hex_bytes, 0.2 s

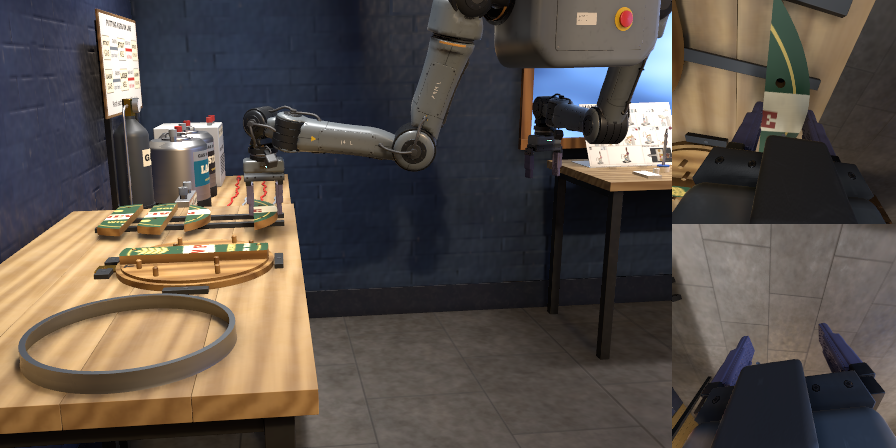R 657 351 2125, 0 100 0, 93 0 36, 94. L -176 336 1574, -1 100 3, 99 0 13, 56. Base. Camera 1208, 0 23 97, 100 2 0

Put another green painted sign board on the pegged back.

80080080080080080000078A70F6F18867E66A3819800800800
